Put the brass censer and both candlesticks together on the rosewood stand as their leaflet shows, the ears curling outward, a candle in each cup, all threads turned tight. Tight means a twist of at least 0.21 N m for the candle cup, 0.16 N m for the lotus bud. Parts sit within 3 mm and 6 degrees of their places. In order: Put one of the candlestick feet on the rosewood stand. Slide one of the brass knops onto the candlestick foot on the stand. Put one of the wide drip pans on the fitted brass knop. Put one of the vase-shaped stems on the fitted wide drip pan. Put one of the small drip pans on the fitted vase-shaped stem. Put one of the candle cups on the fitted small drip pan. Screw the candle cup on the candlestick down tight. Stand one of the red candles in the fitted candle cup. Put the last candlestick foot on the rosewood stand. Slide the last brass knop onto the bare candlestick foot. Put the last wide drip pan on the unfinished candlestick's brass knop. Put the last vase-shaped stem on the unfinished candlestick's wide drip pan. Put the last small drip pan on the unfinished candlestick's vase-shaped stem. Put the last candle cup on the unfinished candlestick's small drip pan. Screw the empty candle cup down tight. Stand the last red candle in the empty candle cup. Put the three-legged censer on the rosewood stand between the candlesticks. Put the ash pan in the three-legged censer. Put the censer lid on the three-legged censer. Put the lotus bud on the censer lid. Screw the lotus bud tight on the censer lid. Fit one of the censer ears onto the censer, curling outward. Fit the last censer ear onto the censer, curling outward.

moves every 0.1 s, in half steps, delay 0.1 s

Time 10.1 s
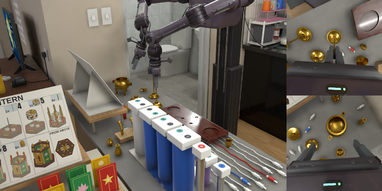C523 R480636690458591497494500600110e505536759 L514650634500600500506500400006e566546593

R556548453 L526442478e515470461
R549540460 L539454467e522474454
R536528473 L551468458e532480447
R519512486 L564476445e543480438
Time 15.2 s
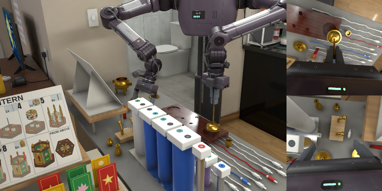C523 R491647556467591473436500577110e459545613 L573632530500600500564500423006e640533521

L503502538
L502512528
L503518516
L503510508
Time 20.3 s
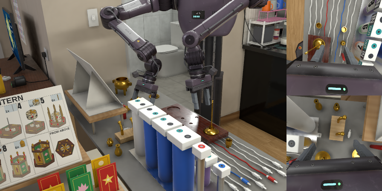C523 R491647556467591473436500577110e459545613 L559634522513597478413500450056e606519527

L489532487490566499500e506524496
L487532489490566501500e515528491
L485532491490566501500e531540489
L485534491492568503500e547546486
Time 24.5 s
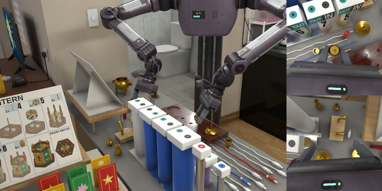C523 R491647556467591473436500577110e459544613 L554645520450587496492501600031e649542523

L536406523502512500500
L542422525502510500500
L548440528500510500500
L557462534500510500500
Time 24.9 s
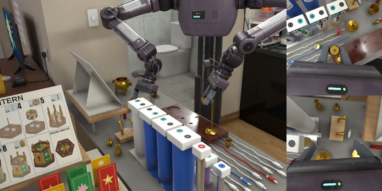C523 R491647556467591473436500577110e459545613 L562626525450587500500500600031e662530526

L563480537502510500500
L561494535500508500500
L551504530500506500500
L532516522500504500500
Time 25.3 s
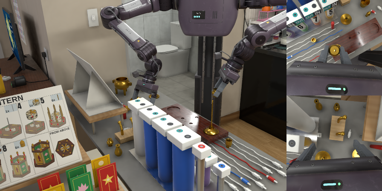C523 R491647556467591473436500577110e459545613 L575623532450587503507501600031e675527532

L517522513500504500500e511520509
L508516505e506520505
L502506502e500508500
hold
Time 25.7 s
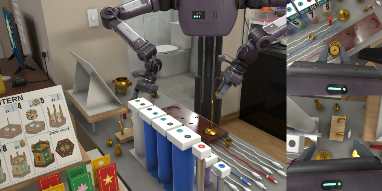C523 R491647556467591473436500577110e459545613 L579627534450587504509500600031e680530535

hold
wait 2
L500498502
L498498502
hold
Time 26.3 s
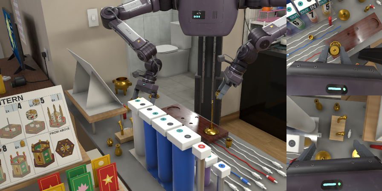C523 R491647556467591473436500577110e459545613 L578627534450587504509500600031e679530535

hold
hold
L496500506
L491504511
L483506515
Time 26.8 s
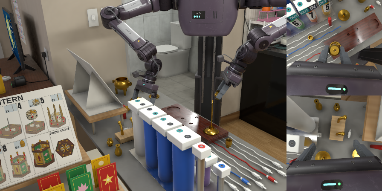C523 R491647556467591473436500577110e459545613 L578627535450587504509500600031e679530535

L478506520
L479504518
L487504513
L496506506
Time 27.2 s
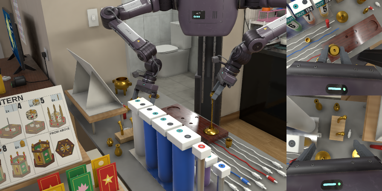C523 R491647556467591473436500577110e459545613 L573629538450587504509500600031e674532532

L500510502
L502510502
L502508502
L500504502
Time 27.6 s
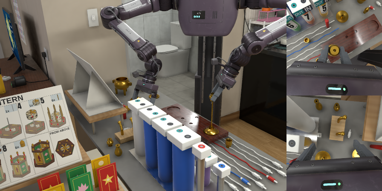C523 R491647556467591473436500577110e459545613 L573631539450587504509500600031e673533531

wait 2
L502498502
L502500502
L502516502
L502536502
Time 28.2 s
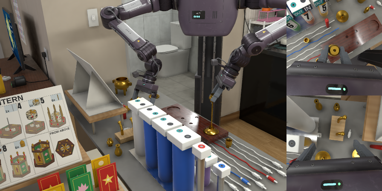C523 R491647556467591473436500577110e459545613 L573632539450587504509500600031e673534531

L502550502
L500554502
L500556504
L502558502
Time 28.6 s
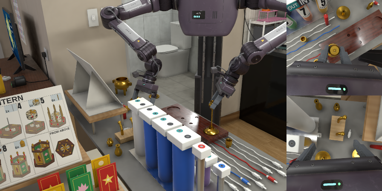C523 R491647556467591473436500577110e459545613 L573642539450587505509500600031e670539530

L502558502e473528494
L502558502
L502556502e482538503
L502552502e491542509
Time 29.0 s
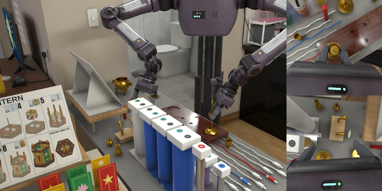C523 R491647556467591473436500577110e459544613 L573656539450587504509500600031e665546529

L502538502e491532507
L500522502500500500519e492518503
L500510502
L502502502
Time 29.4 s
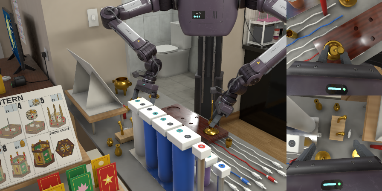C523 R491647556467591473436500577110e459545613 L573665539450587504509500600031e663553531

hold
hold
hold
hold
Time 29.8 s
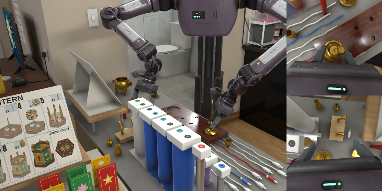C523 R491647556467591473436500577110e459545613 L573665539450587505509500600050e663553531

hold
R518508501498490502460 L500478502
R536522497498480502460 L500454502
R558536495496468504460 L502428500
R572546494494458504500 L502410502
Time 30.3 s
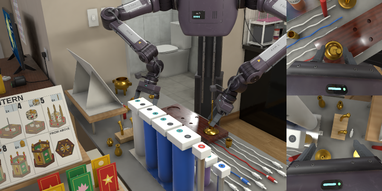C523 R495650556469590470430500572110e460546611 L573660539450587504509500600050e665551531

R580550496492454505500e522512454 L500400502
R574548496492456503460e526514454 L500398502
R560548495494464502460e522528472 L500406500
R544548498496474500469e519538490 L502418498502498500500
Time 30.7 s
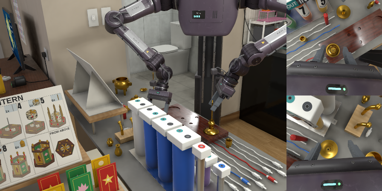C523 R511660554477587457411499546071e465550603 L573639539450587504509500600050e672540532

R524544500498486498500e516536501 L503434486502490500500
R510538501498494498500e512530505 L508454471500480498500
R504522502e506520505 L512480453500472496500
L515502441500464496500
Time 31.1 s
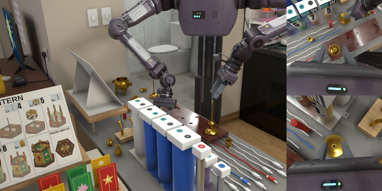C523 R517670554483587453406500535040e468558602 L574625535450587501501500600050e677533534

L520516422502452494500
L525522408502444494500
L526524404502442494500e485506489
L527522410502444494500e479504486
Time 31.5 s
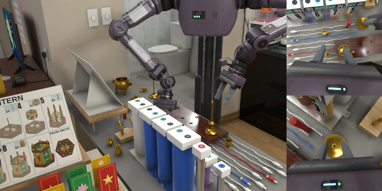C523 R517671554483587453406500534040e468558603 L578627518457589485467499594050e677534534

L520516430502456496500e477502486
L514510455500470498500
L508504477500484498500
hold
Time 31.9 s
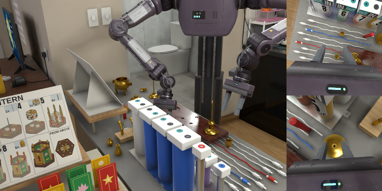C523 R517671554483587453406500534040e468558603 L583632502466590474437499578050e673535532

hold
hold
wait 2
R498500500
hold
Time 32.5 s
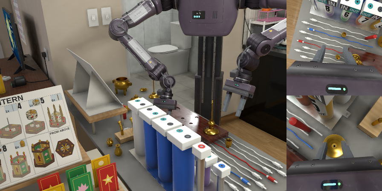C523 R517671554483587453406500534040e468558603 L583632501467591473436500577050e673535531

R498500502
hold
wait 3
R502502502
R504514502e506516504
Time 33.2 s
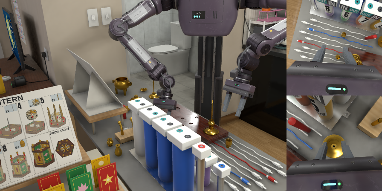C523 R517671554483587453406500534040e468558603 L583632501467591473436500577050e673535531

R504526502e511528509
R502530504e512526505
R500528504500500502460
R500518502
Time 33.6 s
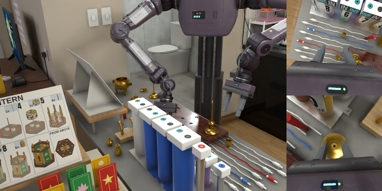C523 R518676554483587453406500535040e470562604 L583632501467591473436500577050e673535531

R500508502
R500502502
hold
hold
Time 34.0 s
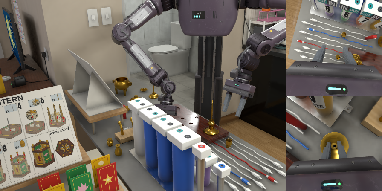C523 R518679554482587453406499535018e471564603 L583632501467591473436500577050e673535531

hold
hold
R502476502
R506452500
R513430493498498500500
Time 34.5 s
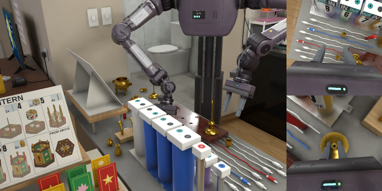C523 R518677554482587453406500534017e471563603 L583632501467591473436500577050e673535531

R529418492500494498500
R547416484500490500500
R560420477500488500500
R570420474500488500500
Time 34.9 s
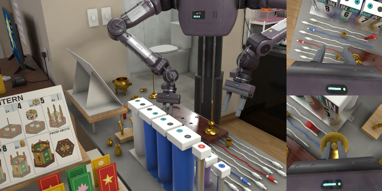C523 R524661552485587452405500530017e467558606 L583632501467591473436500577050e673535531

R572420474500488500500
R572420474500488500500
R570420474500486500500e550548468
R568420476500486502500e564548453
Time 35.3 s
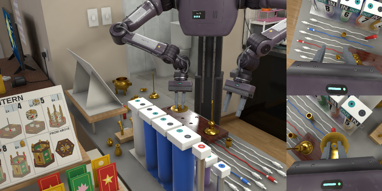C523 R539643546490587451402501521017e472565604 L583632501467591473436500577050e673535531

R568424476500488500500e572524428
R557440479500492500500e552460399
R539456485500494502500e530416399
R525474492500496502500e520426430
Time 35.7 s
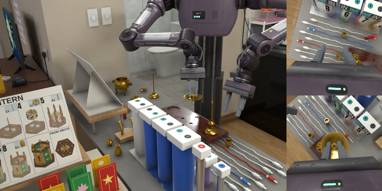C523 R553628540495587450401501512017e484567589 L584632501467591473436500577050e673535531

R516498497500496500500e511458467
R508508499e503484490
R504504502e502496498
hold
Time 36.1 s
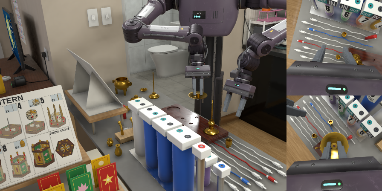C523 R558626538495587450400500509017e488557579 L584632501467591473436499577050e673535531

R500498504
hold
hold
R498498504
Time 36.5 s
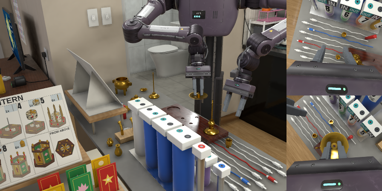C523 R558626538496587450400500509017e488556579 L584632501467591473436499577050e673535531

R498498506
hold
hold
hold
R506498502e505492492
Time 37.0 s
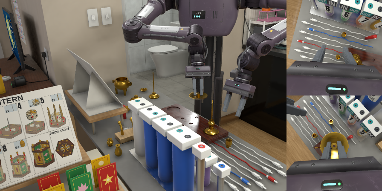C523 R558626539496587450400500509017e488557579 L584632501467591473436499577050e673535531

R516500501e517488483
R534502499e537478465
R550502500e558468453
R558502499e568462450
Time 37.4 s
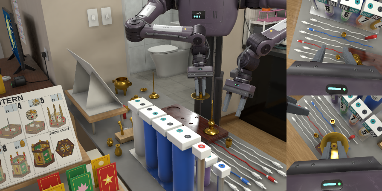C523 R562627538496587450400500509017e492554575 L583632501467591473436500577050e673535531

R556502498e567458457
R540502499e548470472
R520502502e527484488
R506504505e511488493
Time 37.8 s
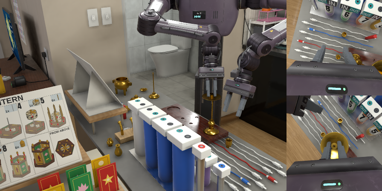C523 R574628537495587450400500509017e506546566 L584632501467591473436499577050e673535531

R500506502e505484494
R498510502e506486496
R498508504e506490498
R500504504e506494500
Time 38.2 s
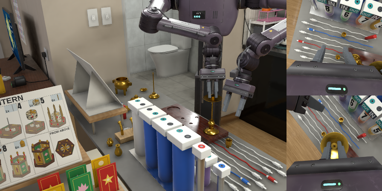C523 R574630537496587450400500509017e508544564 L583632501467591473436500577050e673535531

hold
hold
hold
R498514502
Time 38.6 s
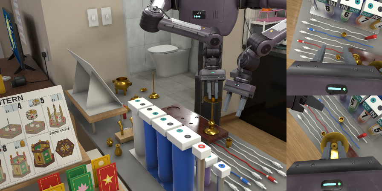C523 R574631537495587450400500509017e509543564 L584632501467591473436499577050e673535531

R498532502
R498544504
R500550504
R498552504
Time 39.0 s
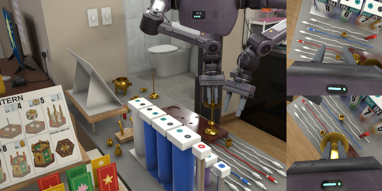C523 R574639537495587450400500509017e509546564 L584632501467591473436499577050e673535531

R498552504
R498550504
R500546502
R500534502
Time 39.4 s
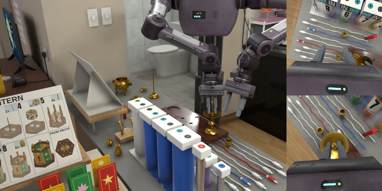C523 R574651537495587450400500509017e511551566 L584632501467591473436499577050e673535531

R498520502500500500517
R498508504
hold
hold
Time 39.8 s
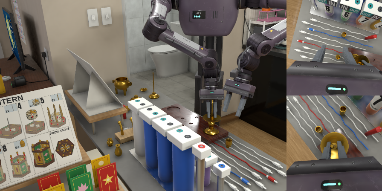C523 R574655537495587450400500509023e512553566 L584632501467591473436499577050e673535531

hold
hold
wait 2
R500476502
R500450502
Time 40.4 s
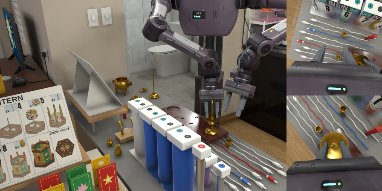C523 R574655538495587450400500509034e512553566 L584632501467591473436499577050e673535531

R498428502e487470493
R498416502e489462491
R498414502
R498420502e497456490
